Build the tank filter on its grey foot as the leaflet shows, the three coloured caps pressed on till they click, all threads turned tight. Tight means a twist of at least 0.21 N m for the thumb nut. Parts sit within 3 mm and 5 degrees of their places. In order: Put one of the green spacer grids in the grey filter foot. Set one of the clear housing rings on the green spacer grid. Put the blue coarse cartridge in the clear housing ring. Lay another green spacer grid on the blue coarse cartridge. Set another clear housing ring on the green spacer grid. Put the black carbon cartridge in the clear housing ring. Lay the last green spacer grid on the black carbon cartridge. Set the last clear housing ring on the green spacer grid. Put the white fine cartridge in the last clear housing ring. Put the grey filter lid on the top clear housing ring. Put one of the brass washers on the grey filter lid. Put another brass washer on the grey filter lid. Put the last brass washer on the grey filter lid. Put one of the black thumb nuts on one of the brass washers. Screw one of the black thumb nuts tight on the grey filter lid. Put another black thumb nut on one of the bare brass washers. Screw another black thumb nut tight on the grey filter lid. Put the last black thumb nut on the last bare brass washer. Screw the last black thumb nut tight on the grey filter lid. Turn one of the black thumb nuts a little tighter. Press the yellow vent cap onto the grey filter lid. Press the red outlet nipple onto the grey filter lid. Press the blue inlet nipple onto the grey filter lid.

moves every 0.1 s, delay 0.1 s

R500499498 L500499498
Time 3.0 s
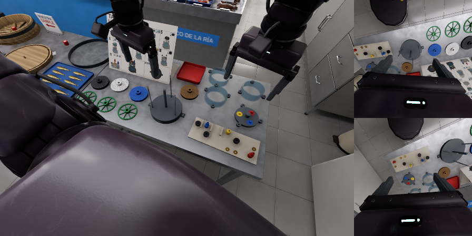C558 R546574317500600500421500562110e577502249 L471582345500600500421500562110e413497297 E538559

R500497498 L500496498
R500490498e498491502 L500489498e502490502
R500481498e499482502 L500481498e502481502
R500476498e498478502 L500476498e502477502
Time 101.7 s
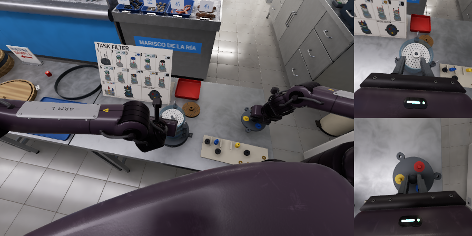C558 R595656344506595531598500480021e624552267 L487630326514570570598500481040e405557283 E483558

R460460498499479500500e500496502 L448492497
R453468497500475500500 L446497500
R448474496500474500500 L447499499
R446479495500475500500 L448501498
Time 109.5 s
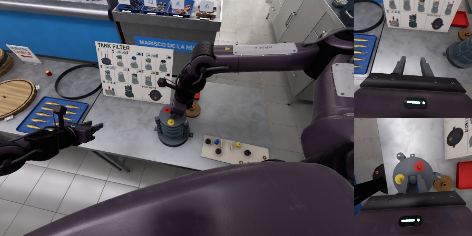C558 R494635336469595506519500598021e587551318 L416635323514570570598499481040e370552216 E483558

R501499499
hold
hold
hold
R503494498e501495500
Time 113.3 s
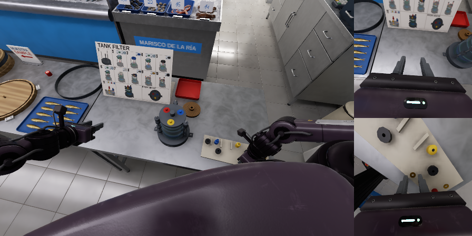C558 R575673295500600500580500560027e625552269 L416635324514571570598500481040e369552217 E483558

R500499499
hold
R500502499
R501508499
R501511499
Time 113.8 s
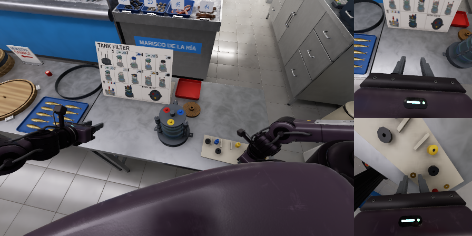C558 R575673295500600500580500560027e625552270 L416635324514570570598500481040e369552217 E483558

R501510499
R500507498
hold
R500500499
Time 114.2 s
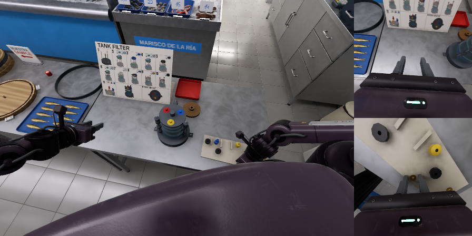C558 R575677295500600500580500560027e624553273 L416635323514571570598500481040e369552217 E483558

hold
R500500499500500500482
hold
hold
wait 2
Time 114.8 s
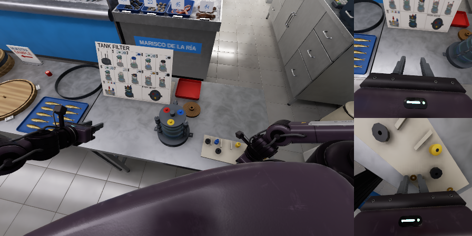C558 R575677295500600500580500560017e624553274 L416635324514570570598499481040e369552217 E483558

hold
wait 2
R501494499
R501487499
R499476500
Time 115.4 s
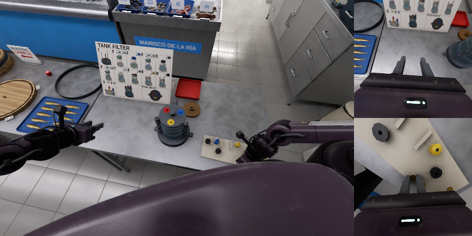C558 R575677295500600500580500560016e624553272 L416635323514571570598499481040e369552217 E483558

R496466500
R486460504500497500500
R476460508499493500500
R466466512499490500500
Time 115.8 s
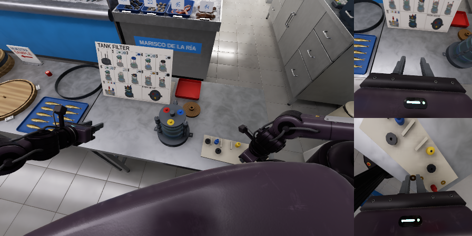C558 R572663296500600501579500561016e626550265 L416635324514570570598500481040e369552217 E483558

R459474515500488500500
R456477516500487500500
R456477515500486500500
R456477514500486500500
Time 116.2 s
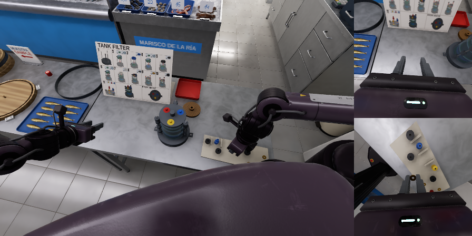C558 R556650302500600500567500574016e621553281 L416635324514571570598499481040e369552217 E483558

R456477515500487500500
R456477515500488500500e461492549
R456478515500487500500e457480545 Le500501502
R457478516500487500500e453470539
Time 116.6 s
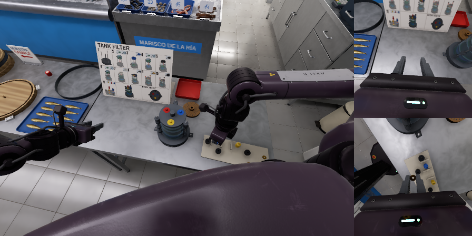C558 R537640309500600500551500586016e607553303 L416635323514570570598500481040e369552217 E483558

R457477516500487500500e452464532
R457477515500487500500e452460524
R457478515500487501500e452461516
R457477515500487501500e456471511
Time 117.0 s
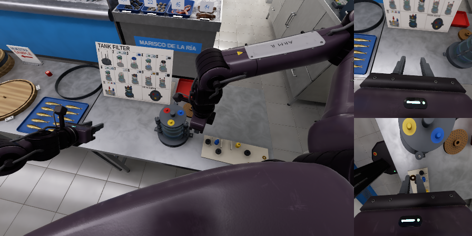C558 R517631316500600500533500594016e586538317 L416635323514571570598500481040e370552216 E483558

R457476516500487501500e456473507
R458478516500487500500e456475504
R458478516500487500500e457481502
R457483516500486501500
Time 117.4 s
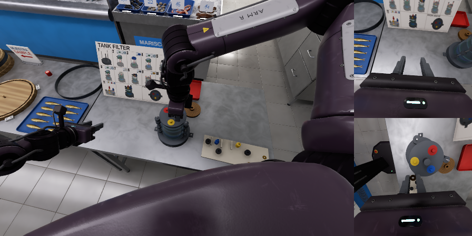C558 R498621324500600500513500599016e567524321 L416635323514570570598499481040e370552216 E483558

R458491515501485501500
R469509511501490500500
R481523507500496500500
R493523503500499501500
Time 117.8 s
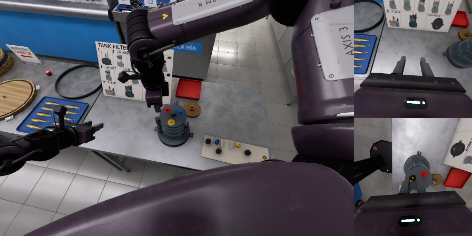C558 R481618330501600500494500600016e550522321 L416635323514570570598499481040e370552216 E483558

R500515500
R503507499
hold
hold
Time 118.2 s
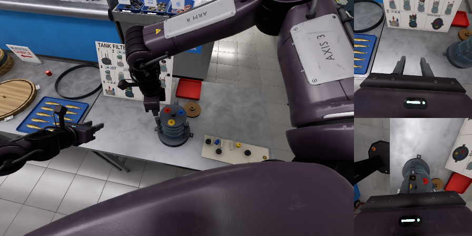C558 R478625331500600500493500600016e547526322 L417635323514571570598499481040e370552216 E483558

hold
hold
hold
R503500499
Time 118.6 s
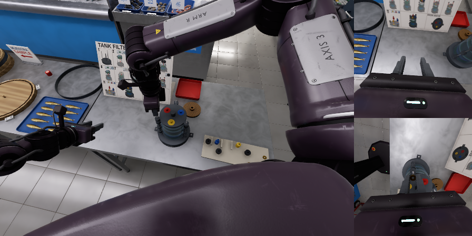C558 R478625331500600500493500600016e547526323 L416635323514570570598499481040e370552216 E483558

hold
R503499499
hold
hold
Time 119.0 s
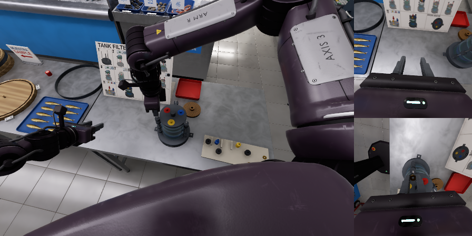C558 R479625331500600500493500600016e547527323 L416635323514570570598499481040e370552216 E483558

hold
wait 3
R501505499
R501511499
R501516499
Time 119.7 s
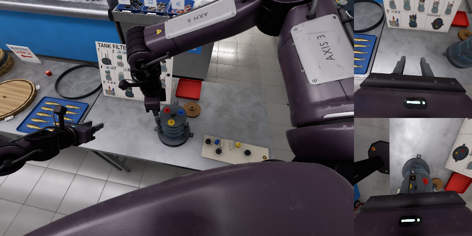C558 R479626331500600500493500600016e547527323 L416635323514570570598499481040e370552216 E483558

R501517499
R501513499
R501509498
R502508499
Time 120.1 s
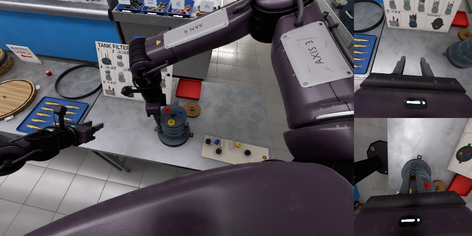C558 R479633331500600500493500600016e545531324 L416635323514570570598499481040e370552216 E483558

R502508499
hold
hold
hold
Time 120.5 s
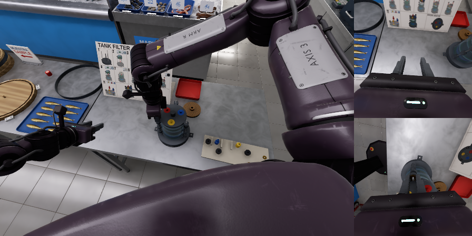C558 R479636331500600500493500600016e545533324 L416635323514570570598499481040e370552216 E483558

hold
hold
R501500499500500500510
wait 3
R502499499
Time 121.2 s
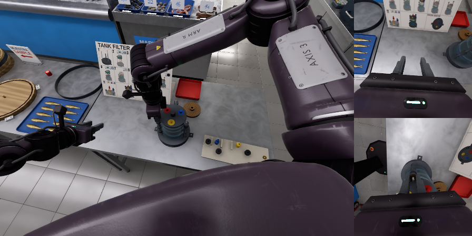C558 R478636331500600500493500600016e545533324 L416635323514570570598499481040e370552216 E483558

hold
hold
hold
R501493499
R502485499
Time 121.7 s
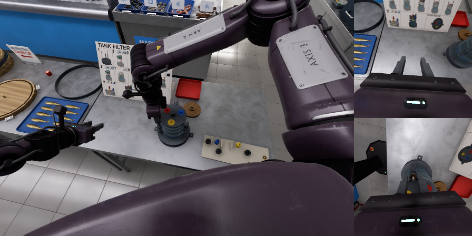C558 R479636331500600500493500600026e545533324 L416635323514570570598499481040e370552216 E483558

R504473499
R508464497500501500500
R520464492500506500500e522479494
R534472487500511500500
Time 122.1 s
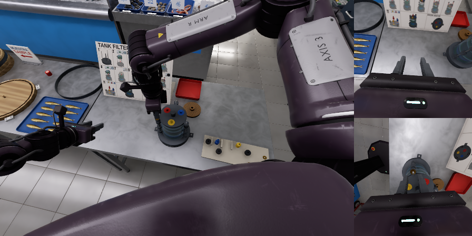C558 R480626331500600500494500600026e549527323 L416635323514570570598499481040e370552216 E483558

R545490484500515500500
R548508482500518500500
R549518482499518500500
R548521483499517500500
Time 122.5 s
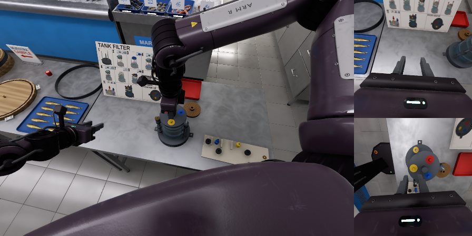C558 R497620325500600501515500599026e566524321 L416635323514570570598499481040e370552216 E483558

R547522482500516499500
R547522481500516499500e539514488
R547522482500517500500e541515483
R548522482500517500500e542517479
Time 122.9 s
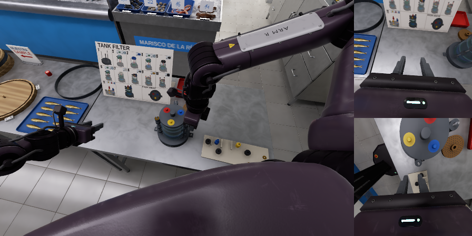C558 R518630317500600500540500592026e585531316 L416635323514570570598499481040e370552216 E483558

R548522482500516500500e542521474
R547522483500516500500e547528466
R547522483500516500500e545534458
R547522482500516499500e543530450
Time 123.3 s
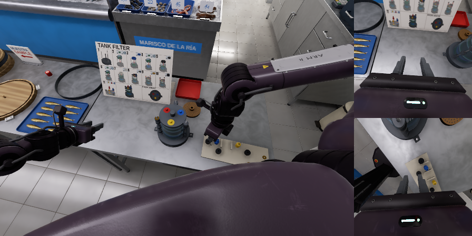C558 R538640310499600500562500579026e605541304 L416635323514570570598499481040e370552216 E483558

R546522481500516500500e537525441
R547521482500517500500
R548521483500517499500e523510439
R547522483500516499500e515503442
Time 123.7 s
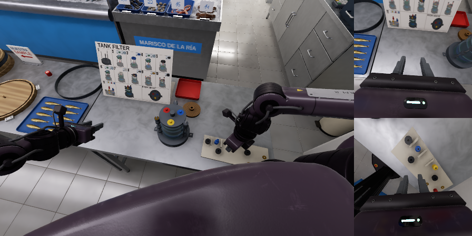C558 R558650302499600500580501561026e622553278 L416635323514570570598499481040e369552216 E483558

R545523483501516500500e509497445
R543525484501516500500e504489460
R534529487500513500500e500486488
R522532492500508500500e499491510
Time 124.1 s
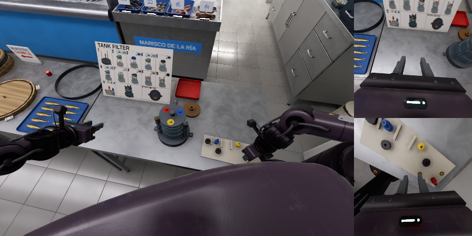C558 R578661295500600500592500539026e627551255 L416635324514571570598499481040e369552217 E483558

R510526496e499497519
R503516498
R501507499
hold
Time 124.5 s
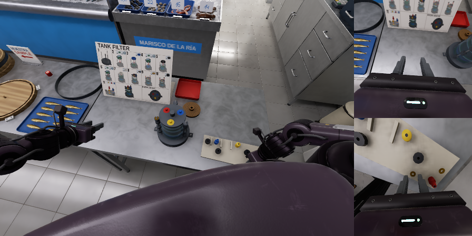C558 R584672293500600499595500533026e626549260 L416635324514571569598500481040e369552217 E483558

hold
hold
hold
R499500500
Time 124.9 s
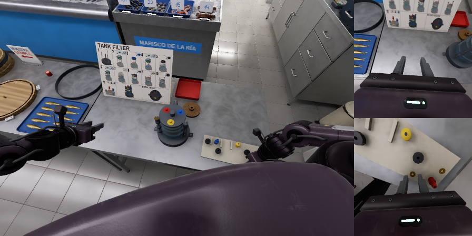C558 R585673293500600500594500533026e626549261 L416635324514570570598500481040e369552217 E483558

R499503500
R499508499
R499511498
R500510498
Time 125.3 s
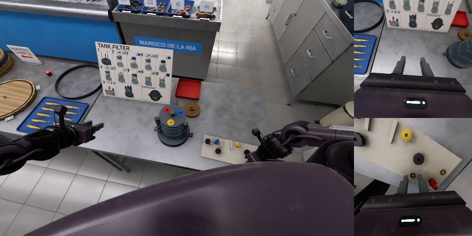C558 R584675293500600500594500533026e626550263 L416635324514571570598499481040e369552217 E483558

R500507499
R500503499
hold
R499500499500500500483
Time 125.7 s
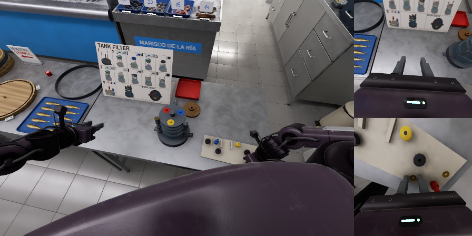C558 R584678293500600500595500533026e626551266 L416635324514570570598500481040e369552217 E483558

hold
hold
hold
hold
hold
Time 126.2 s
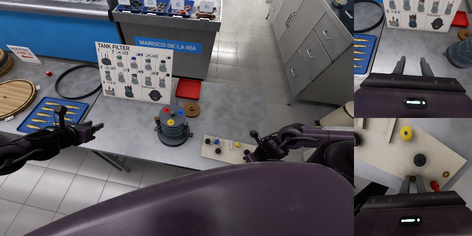C558 R584678293500600500595500533016e626551266 L416635324514570570598500481040e369552217 E483558

hold
hold
R500494499
R500487499
R500475499e502491483
